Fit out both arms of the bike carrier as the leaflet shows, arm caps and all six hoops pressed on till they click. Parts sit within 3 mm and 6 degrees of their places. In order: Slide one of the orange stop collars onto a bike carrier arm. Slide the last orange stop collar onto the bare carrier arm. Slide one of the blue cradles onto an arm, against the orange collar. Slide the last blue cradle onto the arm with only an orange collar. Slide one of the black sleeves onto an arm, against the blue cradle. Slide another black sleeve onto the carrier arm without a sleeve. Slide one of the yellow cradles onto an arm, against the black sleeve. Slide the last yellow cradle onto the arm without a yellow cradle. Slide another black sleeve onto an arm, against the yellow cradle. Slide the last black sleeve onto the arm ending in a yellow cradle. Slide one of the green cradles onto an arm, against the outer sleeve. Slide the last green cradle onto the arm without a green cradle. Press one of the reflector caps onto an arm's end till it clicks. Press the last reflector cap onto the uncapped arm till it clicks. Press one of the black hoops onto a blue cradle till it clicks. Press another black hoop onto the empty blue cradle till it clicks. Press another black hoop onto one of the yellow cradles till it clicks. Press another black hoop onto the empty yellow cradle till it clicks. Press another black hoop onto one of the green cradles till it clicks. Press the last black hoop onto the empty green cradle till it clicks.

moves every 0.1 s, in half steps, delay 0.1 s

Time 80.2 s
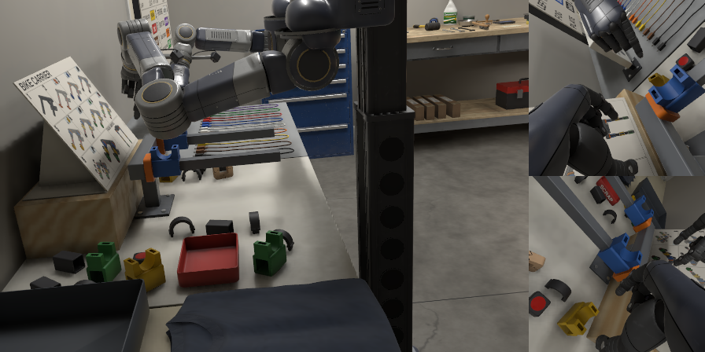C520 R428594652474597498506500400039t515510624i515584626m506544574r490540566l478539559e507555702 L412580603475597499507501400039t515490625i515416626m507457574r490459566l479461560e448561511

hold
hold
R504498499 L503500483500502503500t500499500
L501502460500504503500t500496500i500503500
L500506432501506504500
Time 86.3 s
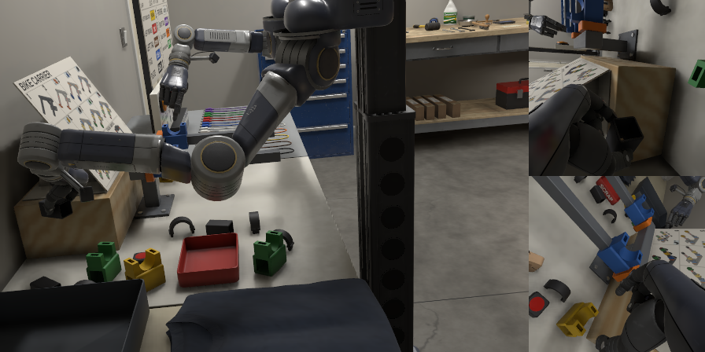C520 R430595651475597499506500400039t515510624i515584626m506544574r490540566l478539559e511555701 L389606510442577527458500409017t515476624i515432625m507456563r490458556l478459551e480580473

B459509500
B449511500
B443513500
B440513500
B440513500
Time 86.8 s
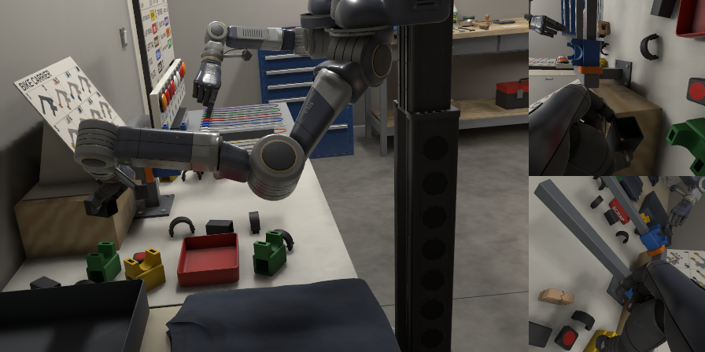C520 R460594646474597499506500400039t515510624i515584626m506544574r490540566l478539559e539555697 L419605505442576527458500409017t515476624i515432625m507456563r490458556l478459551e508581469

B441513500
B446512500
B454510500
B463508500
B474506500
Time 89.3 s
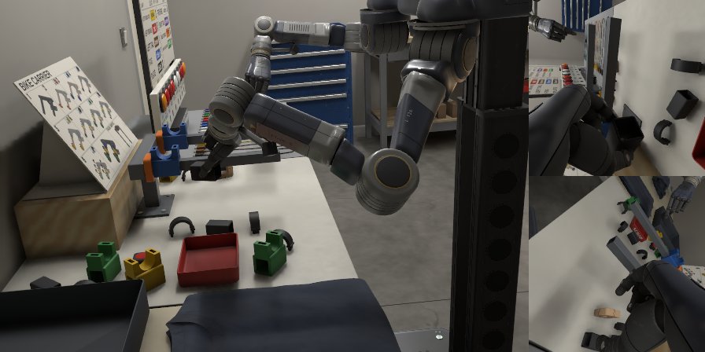C520 R489594662474597498506500400039t515510624i515584626m506544574r490540566l478539559e572555692 L468596529439577520468499405018t516476624i515432625m507455562r490457556l478459551e548590465

L559478593503488500500
L559482593500488500500
R501498499 L562486593500488500500
L562490593503488500500
L560492594503488500500
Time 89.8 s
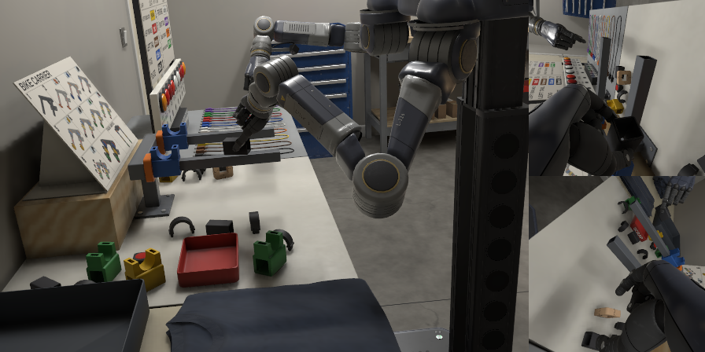C520 R489594662475597499506500400039t515510624i515584626m506544574r490540566l478539559e572555692 L484591555437576513479500402018t516476624i515432625m507455562r490457556l478459551e544593471

L560496594500488500500
L560498594500488500500
L560502594500488500500
L559508593500488500500
L559512593503488500500
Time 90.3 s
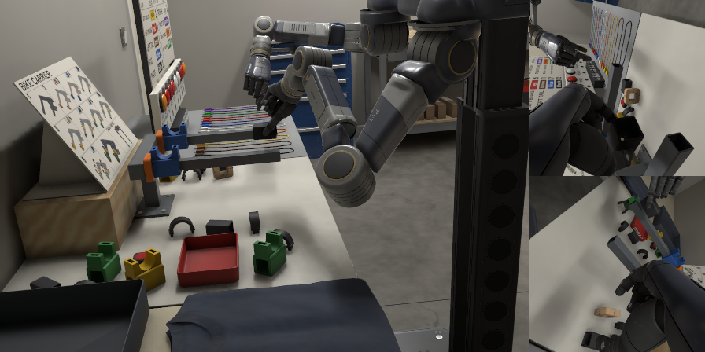C520 R489594662475597499506500400039t515510624i515584626m506544574r490540566l478539559e572555692 L500592581436577505491499400018t516476624i515432625m507455562r490457556l478459551e530592489

L559516593503488500500
L558522591500488500500e474494598
L556526590500490500500e482492598
L551530592501490501500e494496599
L543534593501490501500e502496599
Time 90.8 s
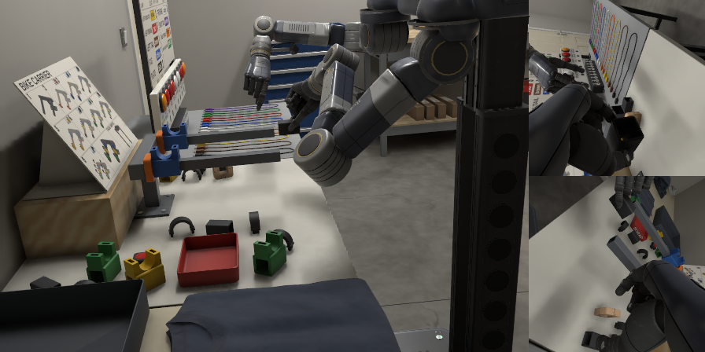C520 R489594662475597499506500400039t515510624i515584626m506544574r490540566l478539559e572555692 L515599607436577498502500400018t516476624i515432625m507455562r490457556l478459551e525591516

L524530584501494501500e504492581
L495526568501496501500
L473518542
L464508517
L472500502
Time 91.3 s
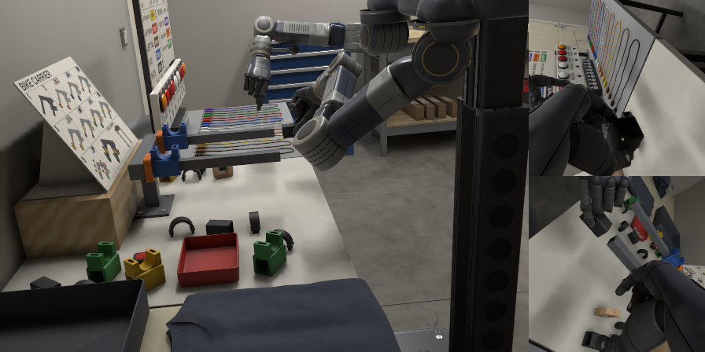C520 R489594662475597499506500400039t515510624i515584626m506544574r490540566l478539559e572555692 L513605623435576496506500400018t516476624i515432625m507455562r490457556l478459551e525590529

hold
hold
L501498499
Lt500485496
L500498497
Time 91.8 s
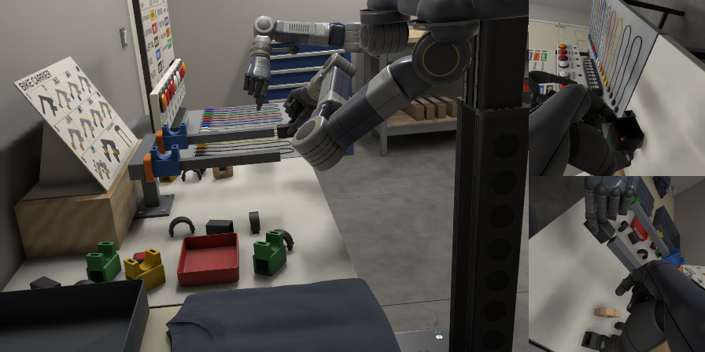C520 R489594662475597499506500400039t515510624i515584626m506544574r490540566l478539559e572555692 L511605623435576496506500400018t516476624i515432625m507455562r490457556l478459551e525589528

hold
L497498497
L492498497
L487498495
L486498497
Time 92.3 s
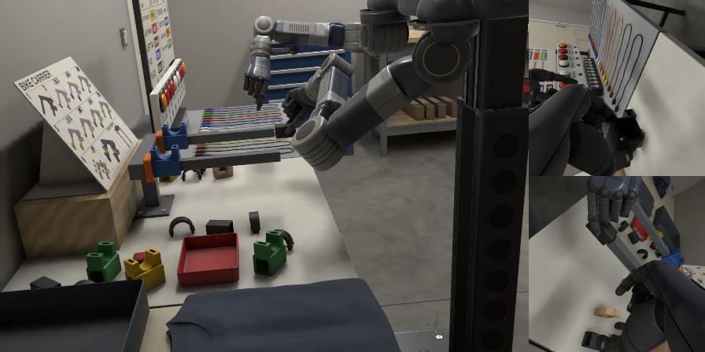C520 R489594662475597499506500400039t515510624i515584626m506544574r490540566l478539559e572555692 L509605623435576496506500400018t515476624i515432625m507455562r490457556l478459551e525589527

L487498498
L490498498
L494498497
hold
hold
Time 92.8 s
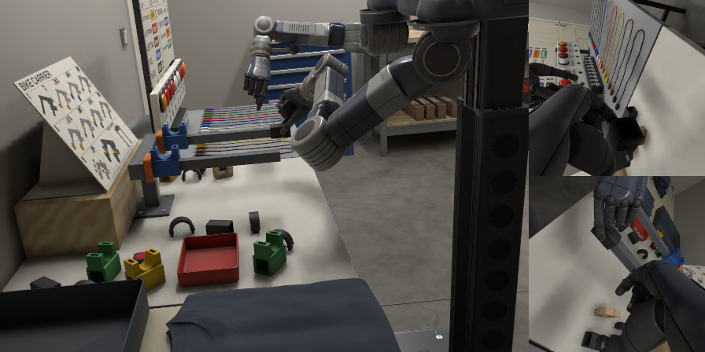C520 R489594662475597499506500400039t515510624i515584626m506544574r490540566l478539559e572555692 L506605623435576496506500400018t515476624i515432625m507455562r490457556l478459551e524589527

L501500499
L487500498
L469500496
L444498495
L422498493e484482482
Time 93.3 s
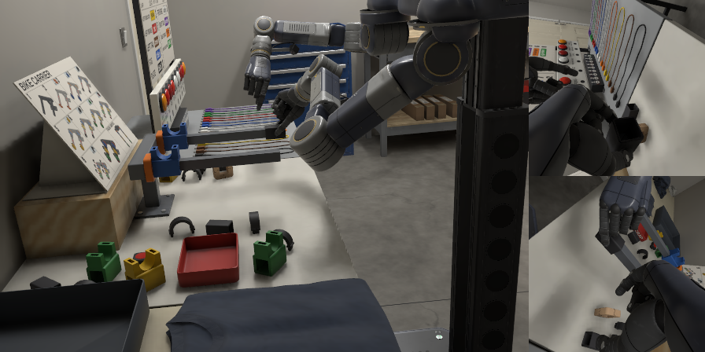C520 R489594662474597499506500400039t515510624i515584626m506544574r490540566l478539559e572555692 L499605622435576496506500400018t515476624i515432625m507455562r490457556l478459551e523588525

L413498491e482478484
L411498493e486480488
L411498493e488478492
L410498491
L410498491
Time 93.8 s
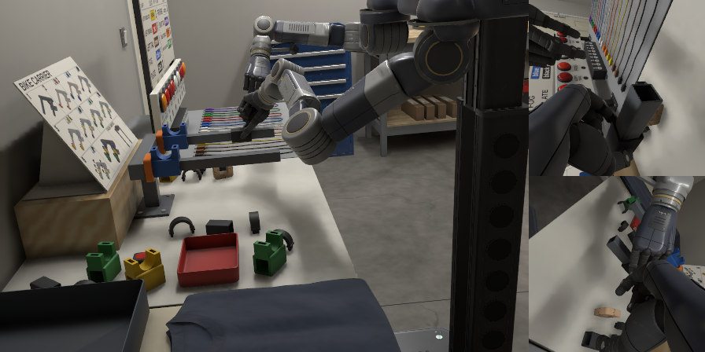C520 R489594662475597499506500400039t515510624i515584626m506544574r490540566l478539559e572554692 L474605621436576496506500400018t515476624i515432625m507455562r490457556l478459551e519582522

L411498493
L414498493
L421498494
L441498495
L462498494
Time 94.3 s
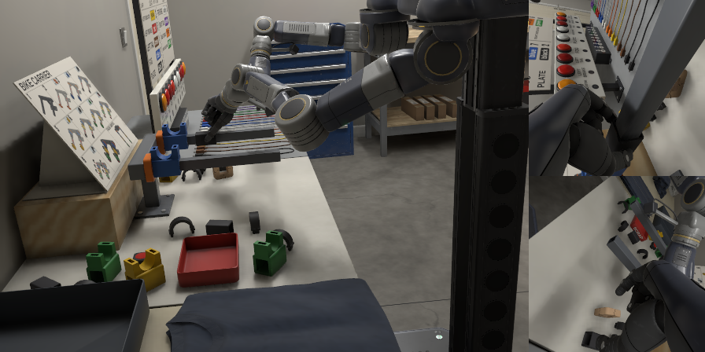C520 R489594662475597499506500400039t515510624i515584626m506544574r490540566l478539559e572554692 L451605619436577496506500400018t515476624i515432625m507455562r490457556l478459551e516576526

L477498496
L486498497
L494498497
hold
hold
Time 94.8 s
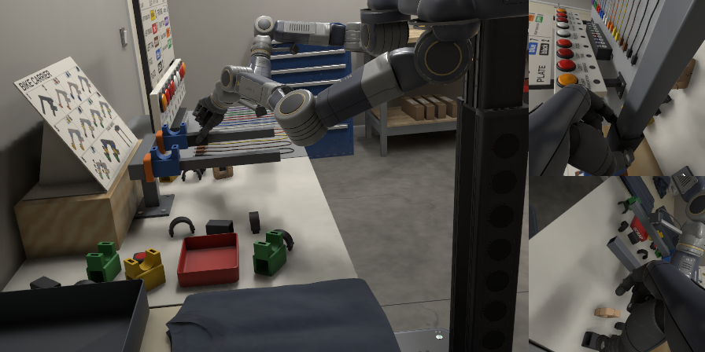C520 R490594662474597499506500400039t515510624i515584626m506544574r490540566l478539559e572554692 L448605619436576497505500400018t516476624i515433625m507455562r490457556l478459551e516574527

L500498497t500488497i501511497
L502498496t500496499i500504499
Lt500501500i500499500
L502498496t500502500i500498500
Lt500503500i500497500
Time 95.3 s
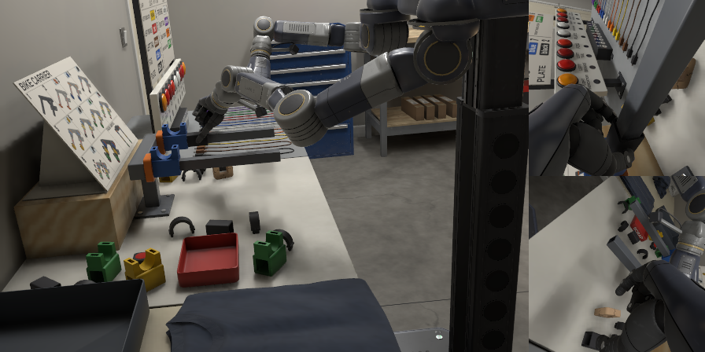C520 R489594662475597499506500400039t515510624i515584626m506544574r490540566l478539559e572554692 L448605619435576497506500400021t516478624i515431625m507455562r490457556l478459551e516575527

Lt500504500i500496500
Lt500507500i500491500m500501505r500501502l500501504
Lt499506500m500501506r500502506l500501503
Lm500500506r500501504l501502505
Lm499500506l500500503
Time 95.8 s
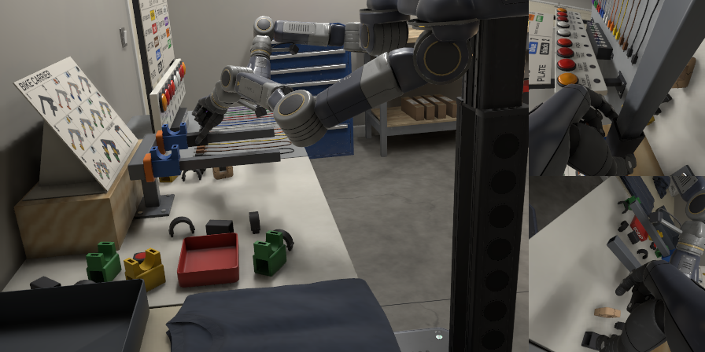C520 R489594662475597499506500400039t515510624i515584626m506544574r490540566l478539559e572554692 L448605619435576496506500400032t515485624i515421625m507456568r490459561l478460555e516575527

L509492497i500499500m499501505r500500502l500500503
L519478496m500501504l500500503
L531456490501502499500r500500502l501500502
L543430479500504497500r500500502e487480471
L544416459499504493500r500500502l501500501
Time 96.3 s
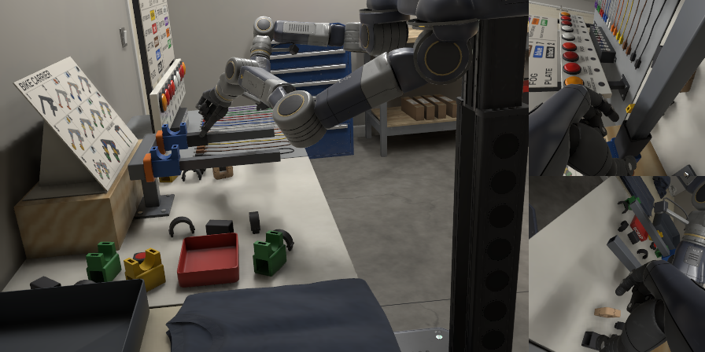C520 R489594662475597499506500400039t515510624i515584626m506544574r490540566l478539559e572555692 L454596617436577498504500400033t515486624i515420625m506457574r490459564l478460558e515573523

L537412443497506491500
L528420427499508490500r500500501l500501501
L523434413499508490500r500501501
L522456400499508490500
L521478393498508489500e510506423
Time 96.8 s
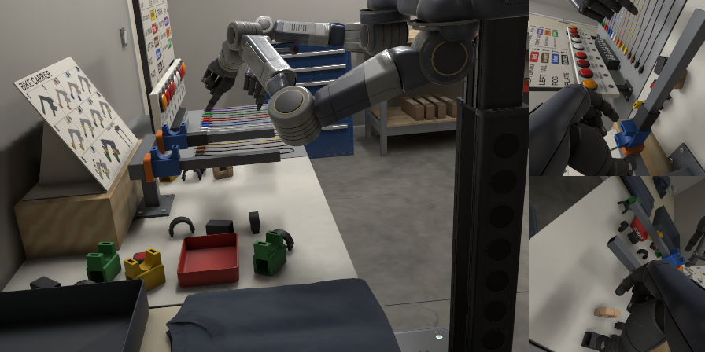C520 R489594662475597499506500400039t515510624i515584626m506544574r490540566l478539559e572555692 L462577597442582501497499400033t515486624i515420625m506456574r490460566l478461560e513570507

L519500389498508489500e518514420
L517514389499508487500
L515526390499508487500
L515536393498510489500
L513548400498510489500
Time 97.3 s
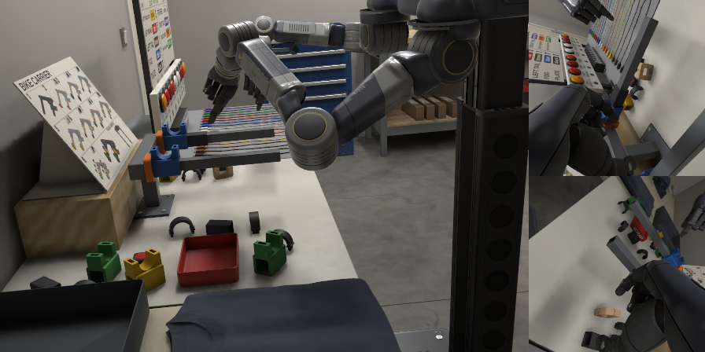C520 R489594662475597499506500400039t515510624i515584626m506544574r490540566l478539559e572555692 L466582567451587504489499401033t515486624i515420625m506456574r490460566l478461560e522578486

L515560407499508487500
L514572416499508487500e550540459
L512582425498508489500e549540468
L509588437499508490500e547540480
L509596448499508490500e544540489
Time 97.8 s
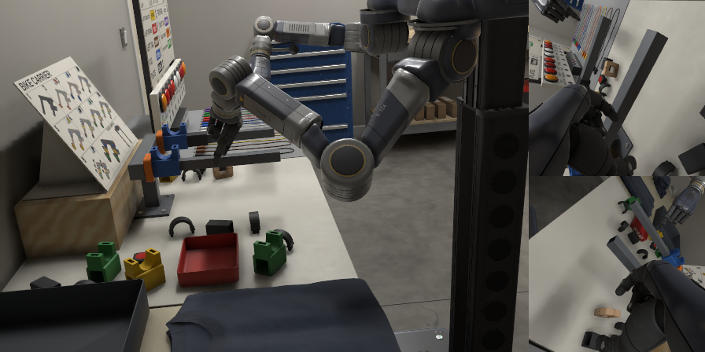C520 R489594662475597499506500400039t515510624i515584626m506544574r490540566l478539559e572555692 L470603546461592507481500402033t515486624i515420625m506456574r490460566l478461560e536590477

L506598456497508491500
L500598462497506491500
L495584474500504494500
L493560487
L494534497
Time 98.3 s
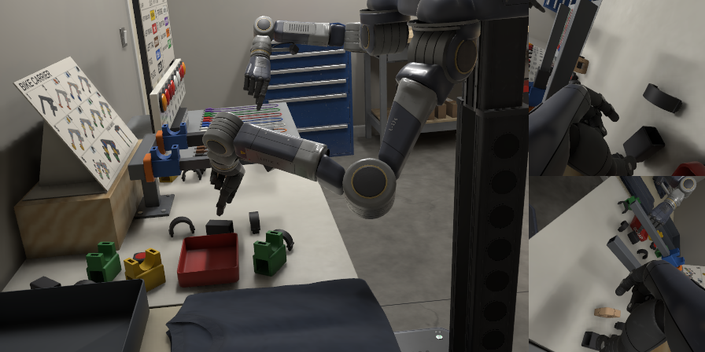C520 R489594662475597499506500400039t515510624i515584626m506544574r490540566l478539559e572555692 L469627538467594509476501403033t515486624i515420625m506456574r490460566l478461560e543597478

L499512499
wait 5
L501498499
hold
hold
L497510500t500496500i500504500
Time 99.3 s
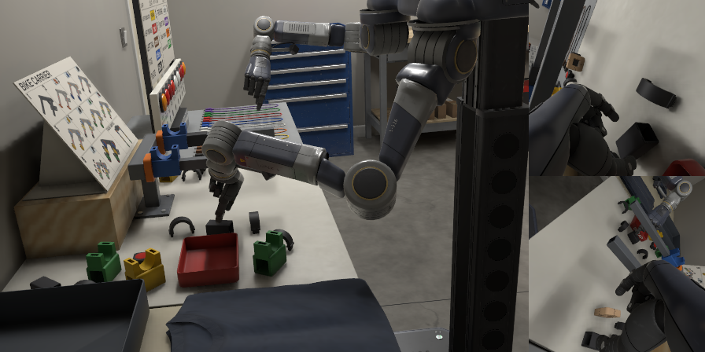C520 R489594662475597499506500400039t515510624i515584626m506544574r490540566l478539559e572555692 L469628538467594508476500403033t515486624i515420625m506456574r490460566l478461560e543598478

L493522501t500495500i500505500
L490530501t500495500i500505500
L490532501t500496500i500504500
L493528501t500497500i500504500
L494522500t500497500i500504500
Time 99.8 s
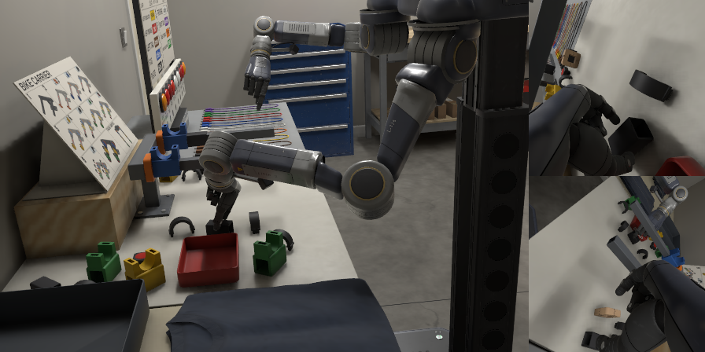C520 R489594662475597499506500400039t515510624i515584626m506544574r490540566l478539559e572555692 L466635539467594508476500403024t515480624i515427625m506456574r490460566l478461560e542599480

L499512499t500497500i500504500
L501504499t500497500i500504500
L501500499t500496500i500504500
Lt500499500i500501500
Lt501493499i501507499m500500499r500500499l501500498
Lt501487497i502513497m500500497r500500497
L501496499t501485497i502515496l501499497
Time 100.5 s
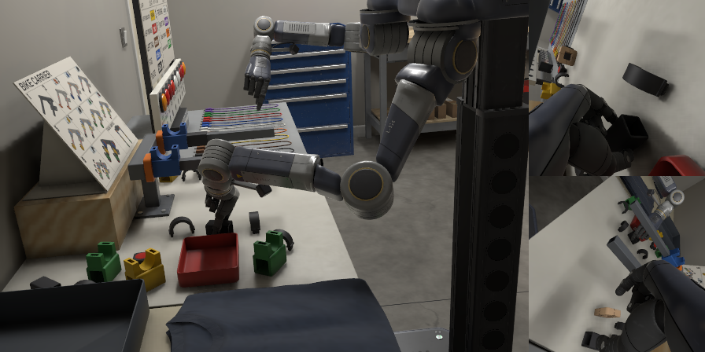C520 R489594662475597499506500400039t515510624i515584626m506544574r490540566l478539559e572555692 L465638539467594508476500403018t515476624i516431625m507457573r490460565l479461559e542599481

L504482499t501484496i502516495m500500497r500500497e493490493
L510462499m500500497r500500497l501499497
L528438501500496500500i501515496m500500497
L551422505500494500500m500500497r500499497l500500498
L575428507500490500500m500500497l500500498
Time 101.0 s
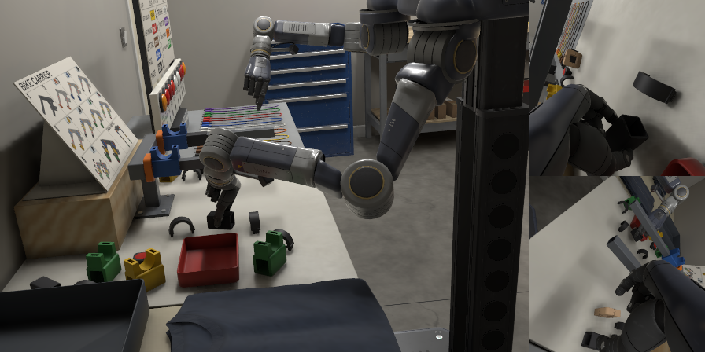C520 R489594662475597499506500400039t515510624i515584626m506544574r490540566l478539559e572555692 L469628539466594508478500402017t515476624i515432625m507456568r490460560l479460555e544598477

L590442512500488500500e546520485
L598452518500488500500m500500497r500499498l500499498
L601460523500488497500
L602468530500486497500
L601472537500486500500m500499499r500499498l500499499
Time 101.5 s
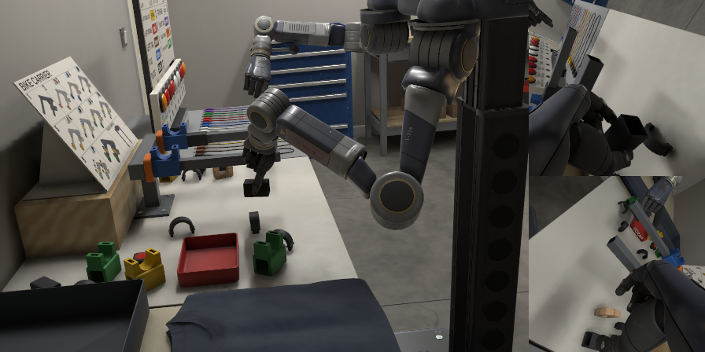C520 R489594662475597499506500400039t515510624i515584626m506544574r490540566l478539559e572555692 L494613544466594504489500401017t515476624i515432625m507456564r490458557l478459552e558606477

L597474546500486500500
L593476556501488499500e509516524
L584478567501488499500
L568478573500490500500
L525482565500492500500
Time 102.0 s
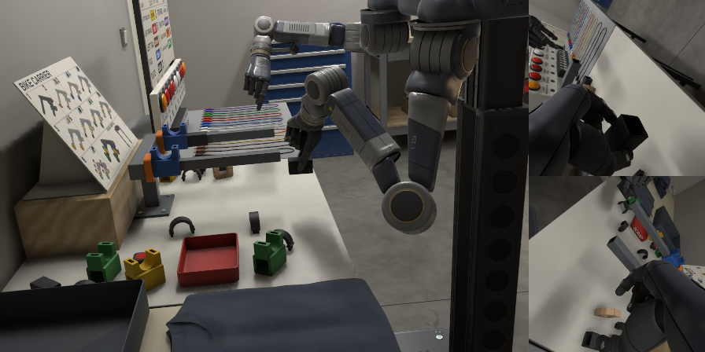C520 R489594662475597499506500400039t515510624i515584626m506544574r490540566l478539559e572555692 L519607559465594500502500400017t515476624i515432625m507455563r490458556l478458551e557610485

L481486547
L462492524501498499500
L464496506
L482498498
hold
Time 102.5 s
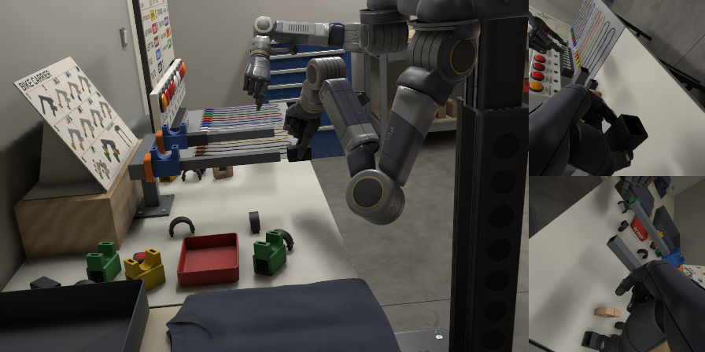C520 R489594662475597499506500400039t515510624i515584626m506544574r490540566l478539559e572555692 L514604568466594498505500400017t515476624i515432625m507455563r490458556l478458551e546605488

hold
hold
hold
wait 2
L503500497
Lt500485497i503516496r500499500
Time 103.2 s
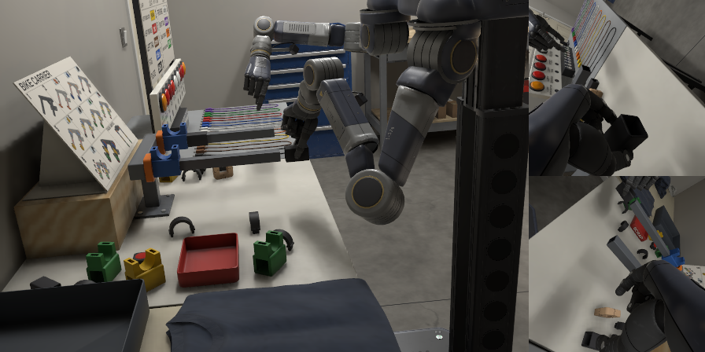C520 R489594662475597499506500400039t515510624i515584626m506544574r490540566l478539559e572555692 L514604568466594499505500400017t515476624i515432625m507455563r490458556l478458551e547605487

L501500499
hold
hold
L500500497501496501500
L496500496503492500500
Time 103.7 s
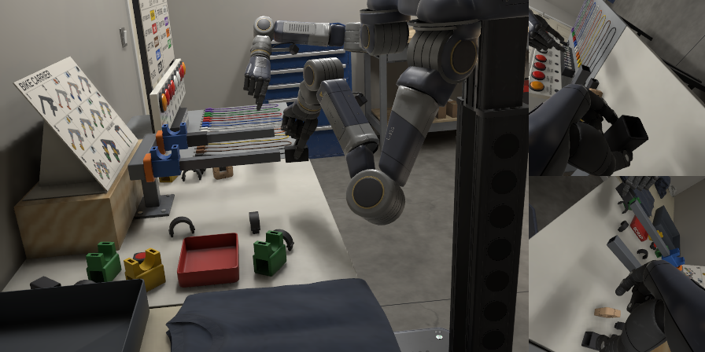C520 R489594662475597499506500400039t515510624i515584626m506544574r490540566l478539559e572555692 L513605568465594498506501400017t514476624i516433625m507455563r490457556l478458551e547606487

L492498497
L489498497
L487498498
L486500497t502484496i502515496
L489500497
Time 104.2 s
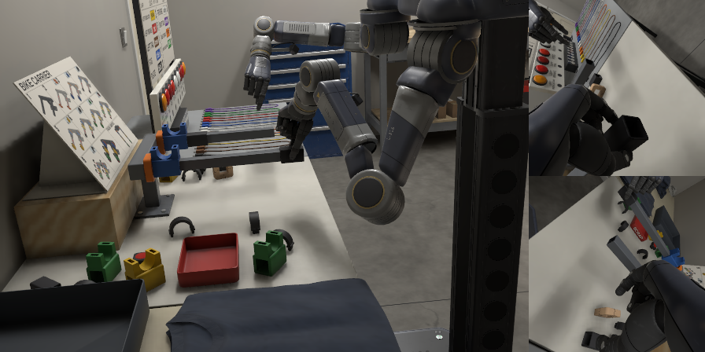C520 R489594662475597499506500400039t515510624i515584626m506544574r490540566l478539559e572555692 L510605568466594499508501400017t514476624i516433625m507455563r490457556l478458551e547605487

L492498497
L496498498
hold
hold
L487498498
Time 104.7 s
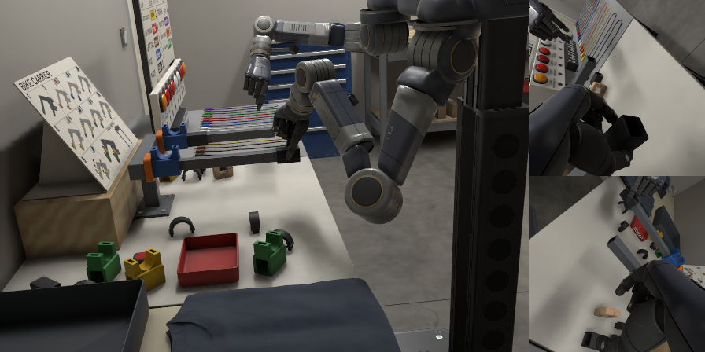C520 R489594662475597499506500400039t515510624i515584626m506544574r490540566l478539559e572555692 L508605568466594498508501400017t515476624i516432625m507455563r490457556l478458551e546605487

L469498496
L444500495
L422500493
L411500493
L410500494
